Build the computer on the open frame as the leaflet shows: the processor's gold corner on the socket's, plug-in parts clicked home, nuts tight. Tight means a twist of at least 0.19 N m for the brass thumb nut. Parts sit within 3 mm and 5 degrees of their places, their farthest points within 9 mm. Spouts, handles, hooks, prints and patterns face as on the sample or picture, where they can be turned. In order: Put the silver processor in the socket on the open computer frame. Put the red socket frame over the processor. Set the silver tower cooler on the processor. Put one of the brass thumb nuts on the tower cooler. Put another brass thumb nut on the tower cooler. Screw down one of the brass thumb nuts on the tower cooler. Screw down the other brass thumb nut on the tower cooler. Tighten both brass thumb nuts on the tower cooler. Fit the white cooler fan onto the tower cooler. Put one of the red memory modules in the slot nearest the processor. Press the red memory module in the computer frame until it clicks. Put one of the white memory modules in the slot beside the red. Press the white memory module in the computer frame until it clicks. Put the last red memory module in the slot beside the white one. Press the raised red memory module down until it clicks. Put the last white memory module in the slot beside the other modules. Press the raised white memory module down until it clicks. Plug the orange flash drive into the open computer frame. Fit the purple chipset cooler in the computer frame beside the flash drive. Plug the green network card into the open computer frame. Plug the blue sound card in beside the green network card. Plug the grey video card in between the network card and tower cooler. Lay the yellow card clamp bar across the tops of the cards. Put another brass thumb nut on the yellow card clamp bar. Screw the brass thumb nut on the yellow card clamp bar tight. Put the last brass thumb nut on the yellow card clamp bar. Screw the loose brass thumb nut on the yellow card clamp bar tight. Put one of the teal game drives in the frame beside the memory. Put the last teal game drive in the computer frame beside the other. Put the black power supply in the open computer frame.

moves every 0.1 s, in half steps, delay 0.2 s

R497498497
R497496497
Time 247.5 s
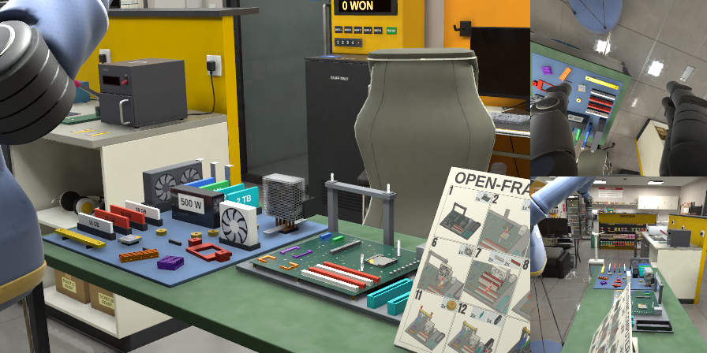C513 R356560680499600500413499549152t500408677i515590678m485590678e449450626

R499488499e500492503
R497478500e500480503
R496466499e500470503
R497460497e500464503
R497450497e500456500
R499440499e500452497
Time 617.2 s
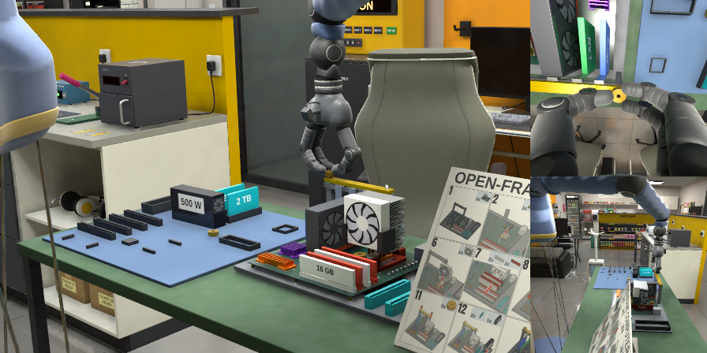C513 R529609685500600500447500585011t500481659i515513661m485515661e552486587

R499500502501602498500
R499500502501602498500
R499500502500602500500e500514497
R499502502500600500500t500518489i500485491m500483489
R497502500498588499500t500506497i500495497m500494497
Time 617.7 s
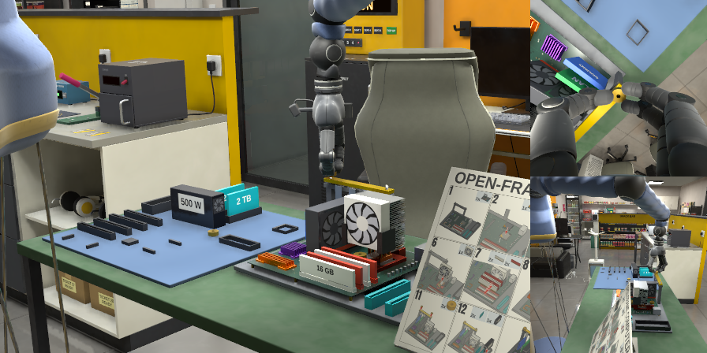C513 R529609685500600500536500593011t500481659i515513661m485515661e553489586

R497500500500572500500t500499500i500501500m500501500
R497500500500544500500t500498500i500502500m500502500
R497500500500512500500t500497500i500504500m500504500
R497500500500476500500t500496500i500505500m500505500
R496500499500448500500t500492501i500510500m500509500e499492504
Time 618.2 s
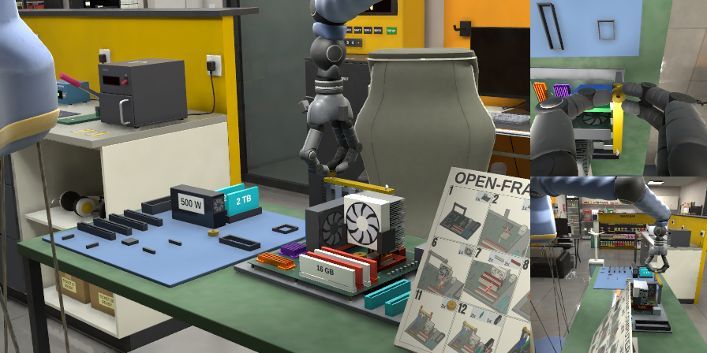C513 R529609685500600500577500564015t500478659i515515661m485517661e552492586

R497498498501422498500t500492501
R496494499501408498500t500497500m500504500
R498496496500400500500t500502499m500501499e498492509
R497496498500398500500
R498496499500398500500
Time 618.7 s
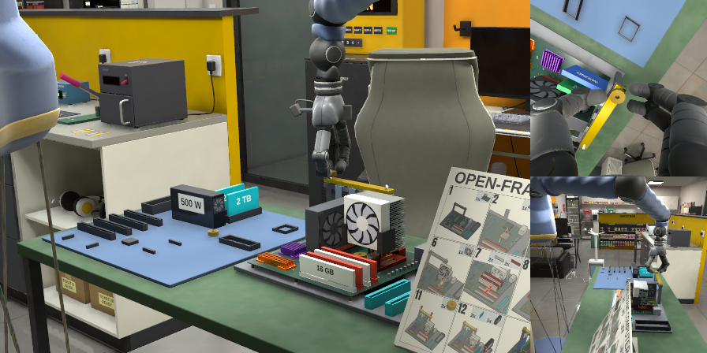C513 R529609685500600500527500596031t500471659i515525661m485525661e552490586

R498498499500398500500t500501500e500488507
R497496500500400500500
R498496499500400500500
R497496498500398500500e498486509
R497496498500400500500
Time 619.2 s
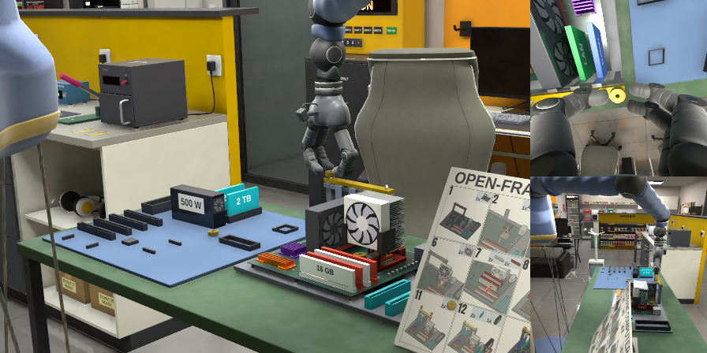C513 R529609685500600500432500574028t500474659i515525661m485524660e552486587

R496496499500398500500
R497498498500398500500e498492509
R498496499500400500500
R498494499500400500500e499484512
R497498498500398500500
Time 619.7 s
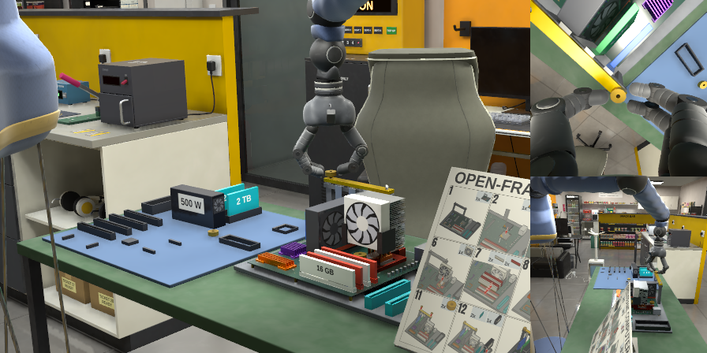C513 R529609685500600500400500491028t500474659i515525661m485524660e552482589

R496496499500398500500
R497496498500398500500e500488507
R498496499500398500500
R497496500500400500500
R497498498500400500500e498484509
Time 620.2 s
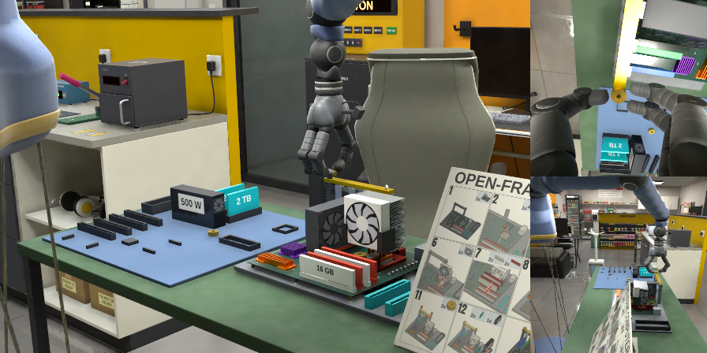C513 R529609685500600500447500415028t500474659i515525661m485524660e552478590

R497496498500398500500
R498496499500398500500
R497498498500398500500e497490508
R498496499502400501500
R497496498502400501500t500502500i500498499m500498500e495482511
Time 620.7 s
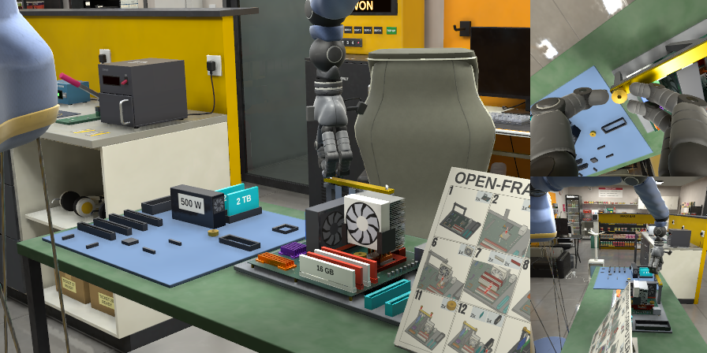C513 R529609685500600500536499407028t500474659i515525661m485524660e551473592

R498494499500398500500t500510500i500494499m500495500
R497496500500398500500
R496496499500406500500t500503500i500495500m500495500
R498498496500420500500t500496499i500495500m500495500e496484509
R499498494500444500500i500495500m500495500
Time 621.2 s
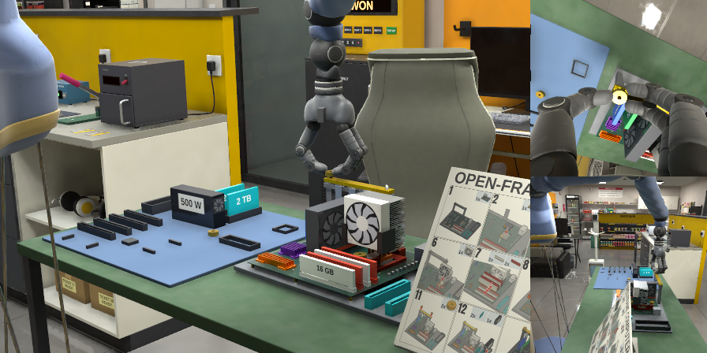C513 R529609686500600500596500470017t500480659i515519660m485520660e550468594

R500496497500472500500t500506496i500496497m500496497
R498498499500504500500t500517492i500490494m500490494
R498498499500536500500t500521489i500487492m500486492
R498498499500562500500t500521488i500486493m500483491
R498498499500584500500t500522487i500485492m500482490
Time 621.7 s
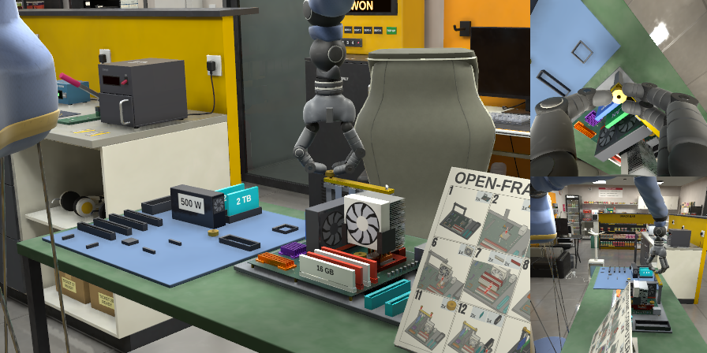C513 R529609685500600500599500486012t500480658i515514658m485516659e550467595

R500498497500598500500e502524497
R500500497498604499500t500519487
R498500499498602499500t500517489i500487493m500484491
R498500499501604498500t500516490i500488493m500485491
R497500498501602498500t500515491i500488494m500486492e504524491
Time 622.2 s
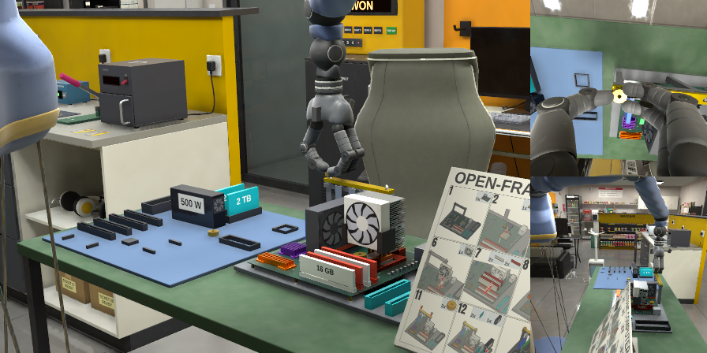C513 R529609685500600499556500417012t500481658i515515659m485517660e551472593

R497500498500602500500i500489494
R497500498500604500500t500514491m500487492
R497500498500604500500t500514492m500487493e501518496
R496500499500602500500i500490495
R496500499500602500500
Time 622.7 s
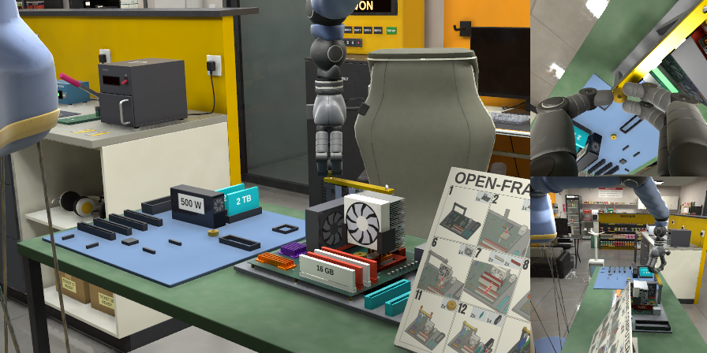C513 R530609685500600500469500405012t500481658i515515659m485517660e552476590

R496500499501602498500i500490494
R496500499501602498500e501518498
R494500501500602500500
R494500501500602500500
R494500501500586500500
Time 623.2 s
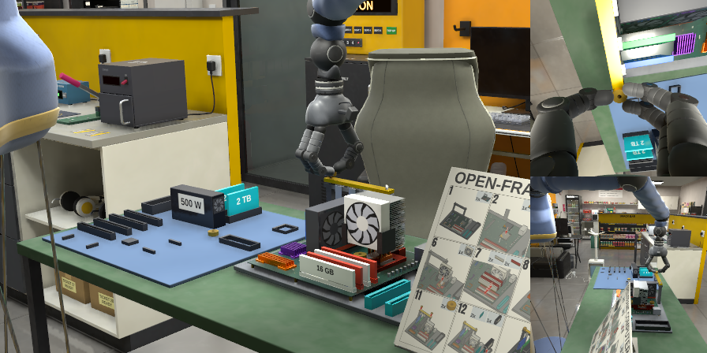C513 R530609685500600500406500467012t500481658i515515659m485517660e552480589

R494500501500550500500
R494498501500518500500
hold
hold
R495500504500540500500e498504509
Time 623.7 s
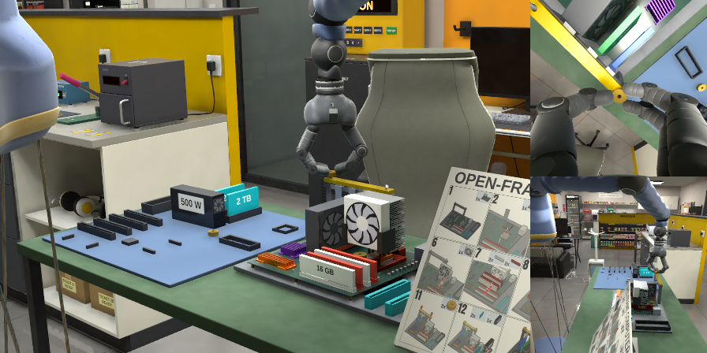C513 R530609685500600500400500506012t500481658i515515659m485517660e552483588

R495500504500582500500
R495498504501600498500
R495498504498602499500
R495498504500602500500e499512502
R495498504500602500500
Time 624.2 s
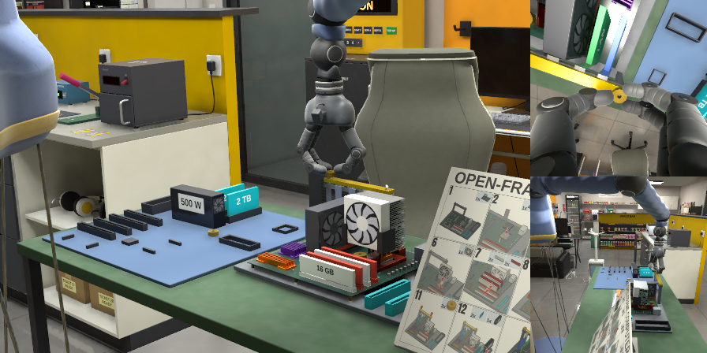C513 R529609685500600500423500564012t500481658i515515659m485516660e552486587

R496498505501598498500t500511494i500492496m500491495
R498498503500586500500t500503499i500498499m500497499
R498498503500568500500t500499500i500501500m500501500
R498498503500538500500t500498500i500503500m500503500
R498498503500508500500t500497500i500504500m500504500
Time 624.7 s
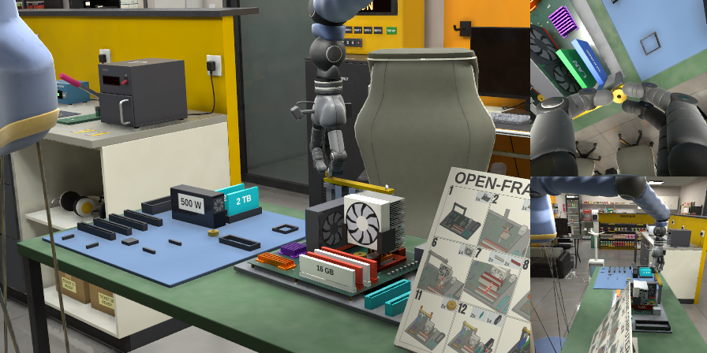C513 R529609685500600500487500599012t500480658i515514659m485516660e552488587

R496500502500474500500t500496500i500506500m500506500e499492504
R497500500501448498500t500494500i500507501m500506500
R497496500501424498500i500506501
R497494498500408500500
R497496498500402500500t500501500e498488509
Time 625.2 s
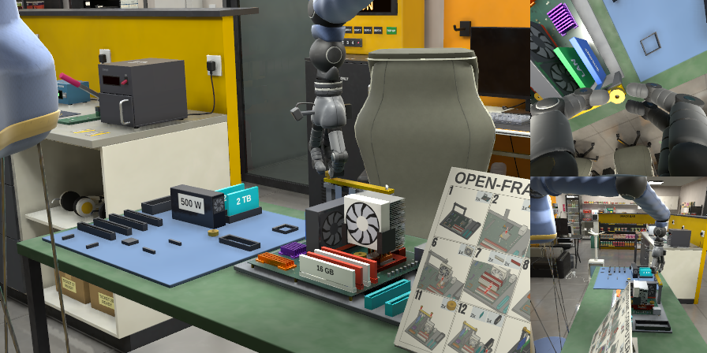C513 R529610686500600500463500593027t500473658i515522659m485523660e552487587

R498498496500400500500
R497496498500400500500
R497496498500400500500e498490509
R497496500500400500500
R498498499500400500500
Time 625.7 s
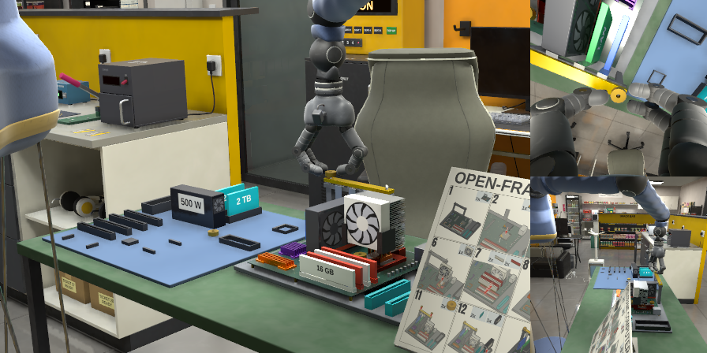C513 R529609685500600500404500529028t500474658i515524660m485524660e552484588

R497498498500400500500e498488509
R497496498500400500500
R496496499500402500500
R497496498500400500500e501486508
R497496500500400500500
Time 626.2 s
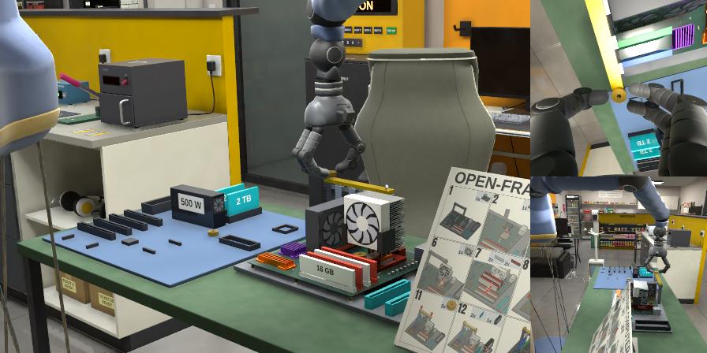C513 R529610685500600500419500442028t500474658i515524660m485524660e552480589

R498496499500400500500
R497496498500400500500e498484509
R497496498500400500500
R497496500500400500500
R498500496500400500500
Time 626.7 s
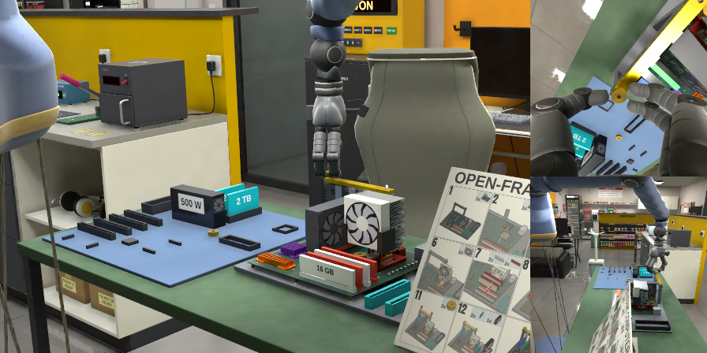C513 R529609685500600500486500401028t500474658i515524660m485524660e552476591

R498494499500400500500e497484508
R497496498500400500500
R496496499500400500500t500505500i500493500m500495500e496480509
R498494499500400500500i500491500
R498496499500404500500i500495500m500495500
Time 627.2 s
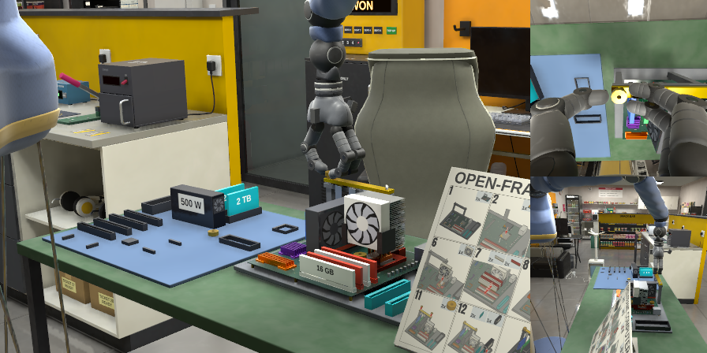C513 R529610685500600500570500429027t500474658i515524660m485524660e551472593

R498496499500418500500t500503500i500495500m500495500
R497498498500436500500t500498500m500495500e495490514
R497498498500464500500t500500499i500499499m500499499
R498496499500494500500t500508495i500494496m500494496
R498498499500526500500t500517490i500488492m500488492
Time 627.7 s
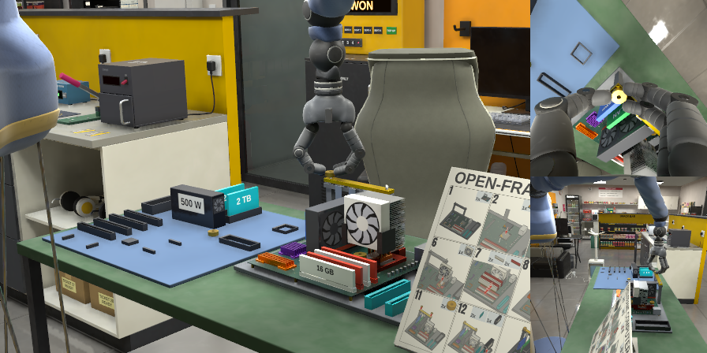C513 R529609685500600500600500495016t500477658i515515660m485517660e550466595

R498496499500554500500t500520488i500485491m500484491
R498496499500578500500i500485492
R498496499500594500500t500522488i500483491m500481490e504522491
R498496499501600498500
R497498498501602498500t500521488i500483491
